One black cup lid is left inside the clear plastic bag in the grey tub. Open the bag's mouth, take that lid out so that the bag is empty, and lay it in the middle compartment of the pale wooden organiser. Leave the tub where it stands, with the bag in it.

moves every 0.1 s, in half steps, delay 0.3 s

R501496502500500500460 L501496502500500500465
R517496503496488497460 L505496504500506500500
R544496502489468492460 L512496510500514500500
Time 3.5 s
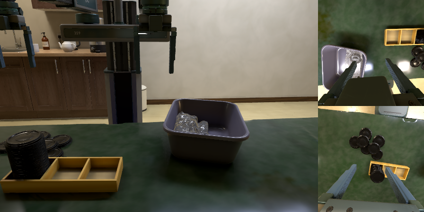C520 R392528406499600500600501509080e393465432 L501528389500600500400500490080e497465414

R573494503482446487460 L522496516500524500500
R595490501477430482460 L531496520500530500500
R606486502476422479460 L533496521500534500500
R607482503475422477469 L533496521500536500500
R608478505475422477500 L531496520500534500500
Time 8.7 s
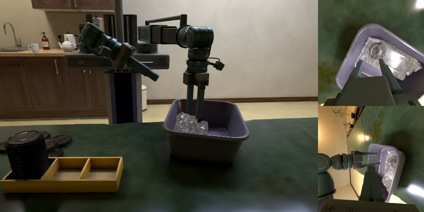C520 R501538409584551485449586509000e440505443 L534568409500600500458500591045e525505433

R498546501e501544497 L501554502e501544497
R499546503e500544500 L501552502e501544497
R499544503e500544500 L499552503e501544497
R499546503e500544500 L498552501e499544498
R498546501e499544498 L498552501e500544496
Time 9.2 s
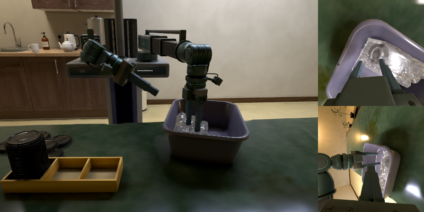C520 R501550410584551485449586509000e440518443 L534581409500600500458500591045e525518433

R498544501e499544498 L498552501e501544497
R498538501e497544499 L499546503e501544497
R499532503e496542500 L499538503e501542497
R499522503e498530501 L501526502e501530497
R498512501e500516500 L500512500e501516497
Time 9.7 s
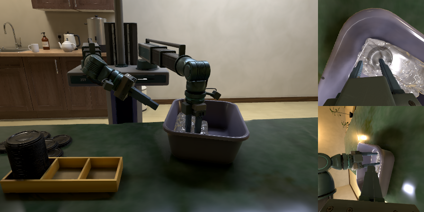C520 R501563410585551485450586509000e440530443 L534593409500600500458500591045e525530433

R498502501 L498502501
hold
hold
hold
L499496503500500500490
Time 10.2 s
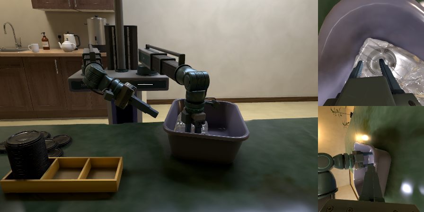C520 R501569410585550485451587509000e440537443 L534600409500600500458500591045e525537433

L499496503500500500490
L500496500500500500490
L500496500
L499496503500500500490
L499496503500500500490
L498496501500500500490
L500496500500500500490
L498496501500500500490
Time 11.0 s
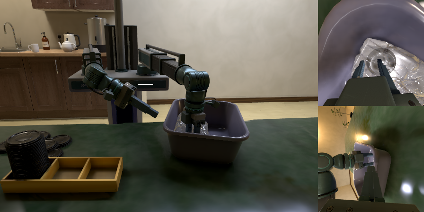C520 R501569410585550485451587509000e440537443 L534600409500600500458500591034e525537433

L499496503500500500492
L499496503500500500493
L500496500500500500495
hold
hold
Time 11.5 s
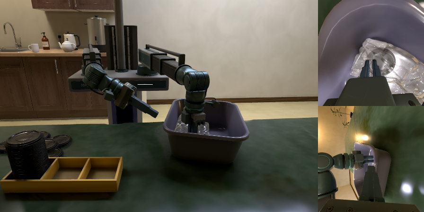C520 R501569410585550485451587509000e440537443 L534600409500600500458500591007e525537433

L499496503
hold
hold
hold
hold
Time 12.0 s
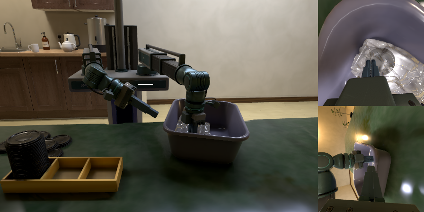C520 R501569410585550485451587509000e440537443 L534600409500600500458500591002e525537433

hold
R503498501
R524504494500500504500 L498496505496500506500
R550514488502502508500 L499494507492500515500
R574524482503502514500 L501492511490500523500
R585534477504502521500 L500486513488502529500
R579546479506502529500 L498482514486502530500
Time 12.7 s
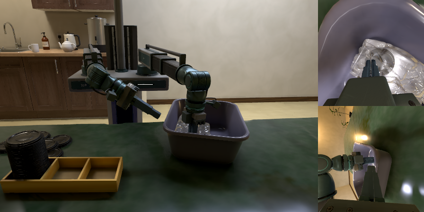C520 R505570408584552485449586509000e442537443 L533600409496600498458500591002e526537434

R563554488507500535500 L498478514484500531500
R546554492508500537500 L498474514486500530500
R531552495506500538500 L500470513487500531500
R515548499506500538500 L500464513487502531500
R503542501508500537500 L498460514486502530500
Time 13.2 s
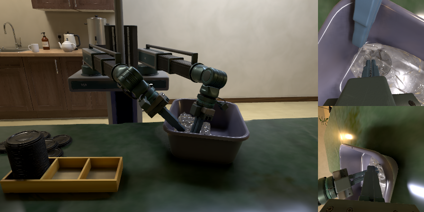C520 R525582403569571487430570514000e467537435 L534597412470594486459500591002e540537443

R498536501508500537500 L497462513488500524500
R500532504508500537500 L498470510491500518500
R500526509506500538500 L498480505497500511500
R500520513506500538500 L499490503
R501514520508500537500 L498494501500500500500
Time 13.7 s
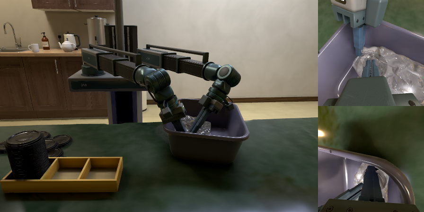C520 R528595403540591492410541518000e487537429 L534588416447581476459500591002e553537452

R504508525508500537500
R506504538507500530500
R508500546504500521540
R503496532501500511540
R503496519502498504540
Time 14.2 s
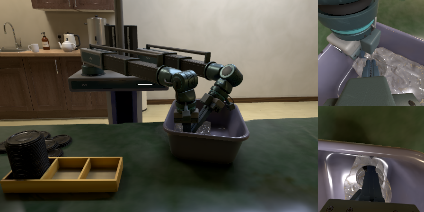C520 R529600408507600499402507519000e507537428 L534587416444579475459500591002e555537453

R505496513500498500540
R508496512499498498540
R508496512499498498540
R504496507499500498539
hold
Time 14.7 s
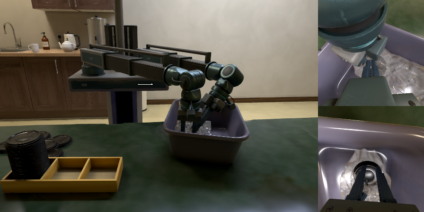C520 R529600412499600500402499520033e513537431 L535587417444579476459499591002e555537454

hold
R498496501498498501500
hold
hold
hold
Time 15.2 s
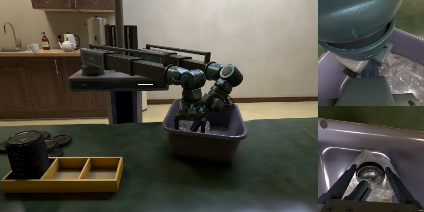C520 R530600413500600500402500520080e514537432 L534587416444579475459500591002e555537453

hold
R498500501 L499500503
R498508501500500500500e502512499 L499508503e500512500
R498514501e502518499 L498514501e500518500
R498512501e502516499 L498512501e500516500
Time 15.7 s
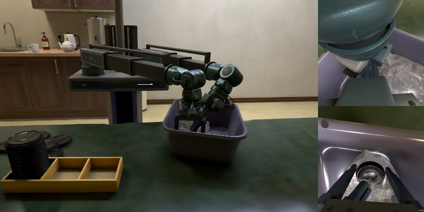C520 R530600413500600500402500519080e514537432 L534587416444579475459500591002e555537453

hold
hold
hold
hold
hold
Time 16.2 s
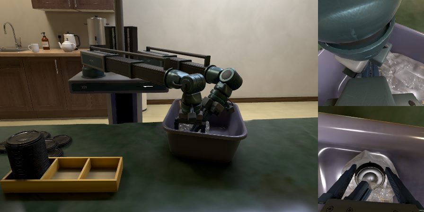C520 R530604413500600500402500519080e514541432 L534590416444579475459500591002e555541453

hold
hold
hold
hold
hold
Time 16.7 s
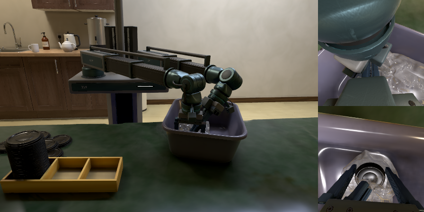C520 R530603413500600500402500519080e514540432 L534590416444579475459500591002e555540453

hold
R499496507 L501498511499500498508
R500496513 L501500520501500497500
R500496518 L501500524501500497500
R500496518 L503500523501502497500
R501496520
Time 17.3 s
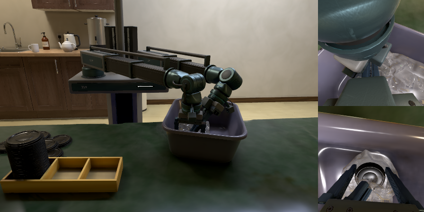C520 R530603413500600500402500519080e514540433 L534590416444579475459500591002e555540454

R504496521 L500498504
R503496514
L498496501500500500500
R499496503
L496496502
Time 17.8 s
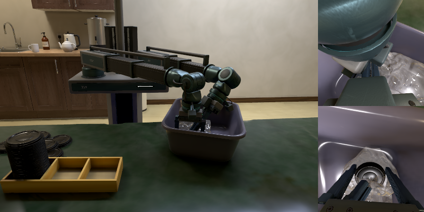C520 R531603418500600500402500519080e514540437 L535591421446580476460500592002e555540457

hold
R498496501499500498500
hold
hold
hold
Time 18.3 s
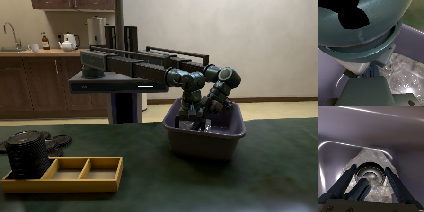C520 R531603418500600500402500519080e514540438 L535591421446580476460500592002e555540457

hold
hold
hold
hold
R499494503 L498494501
R499492503 L498492501
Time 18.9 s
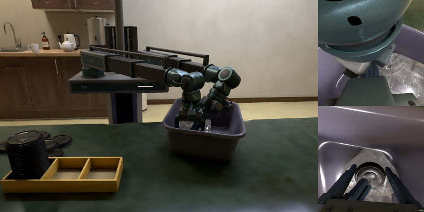C520 R531603418500600500402500519080e514540438 L535591421446580476460500592002e554540457

hold
hold
R498496501
hold
hold
hold
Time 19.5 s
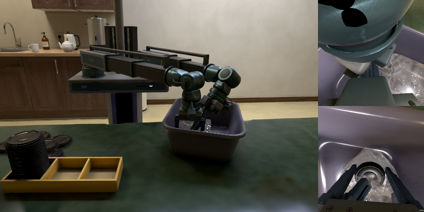C520 R531603418500600500402500519080e514540438 L535591421446580476460500592002e555540457

R500496509 L499498507
R501496515501500502500 L500500513501498497500
R502496517 L501500515
R502494513 L500500513501500497500
L500500509501500497500
R499496503
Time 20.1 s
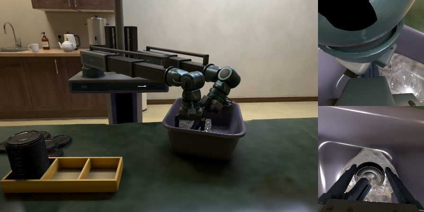C520 R531603420500600500402500519080e514540439 L535591422446581476459500591002e554540458

L498496501
hold
hold
hold
R500496504508500498500
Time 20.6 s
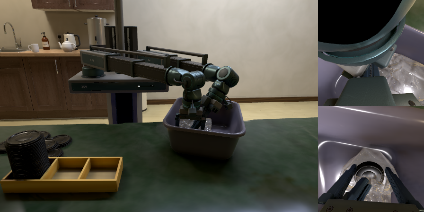C520 R532603421500600500402499519080e515540440 L535592424448582476459500591002e554540460

R501494506516500496500
R501492506520500494500
R501492506518500495500
R500492504510500497500
hold
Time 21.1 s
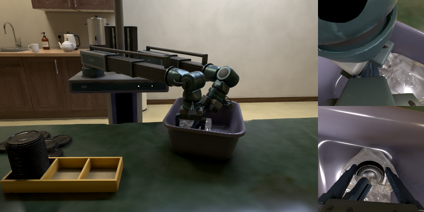C520 R532603422501600506402499519080e515540437 L536592424448582476459500591002e554540460

hold
hold
R501498502 L496498502
R501502502 L496502502
R499504503 L498504501
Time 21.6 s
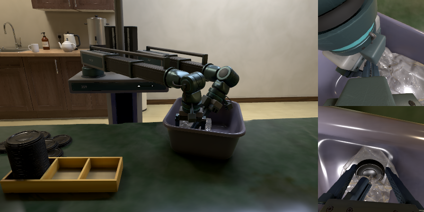C520 R532602422503599515402500520080e514540433 L536592424448582476459500591002e554540460

L498502501
hold
hold
R499496503502500499500
R500496504
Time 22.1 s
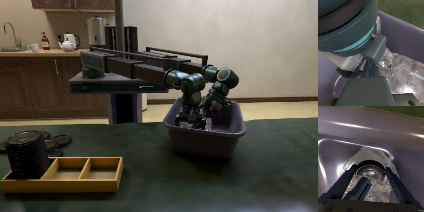C520 R532604423503599515402500520080e514541433 L536593424448582476459500591002e554541460

R501496506
R502496508500498500500
hold
hold
R499496503500500500500
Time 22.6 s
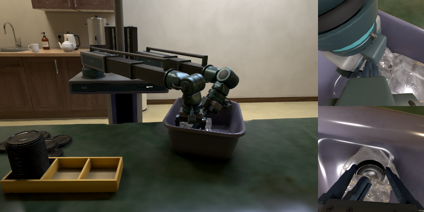C520 R532604423503599516402500520079e514541433 L536593424448582476459500591002e554541460

hold
hold
R501496502500500500497
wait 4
R499496503500500500497
hold
R498496501500500500497
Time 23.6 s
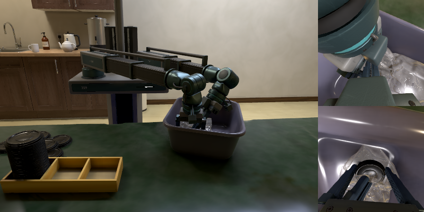C520 R533604424503599516402500519076e514541433 L536593424448582476459500591002e554541460

hold
R498496501499498498497
hold
R498496501500500500497
hold
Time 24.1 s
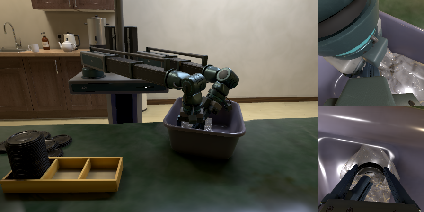C520 R533604424503599516402499519070e515541433 L535593424448582476459500591002e554541460

R498496501500500500497
hold
R498496501500500500497
hold
R498496501500500500497
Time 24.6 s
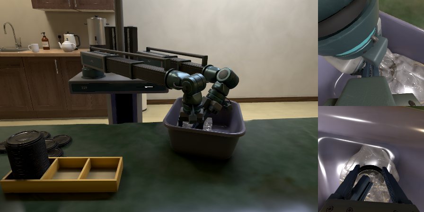C520 R533604424503599516402500519061e515541433 L535593424448582476459500591002e554541460

hold
R496496502500500500497 L498496501
hold
R497496504499500498497
R499496503
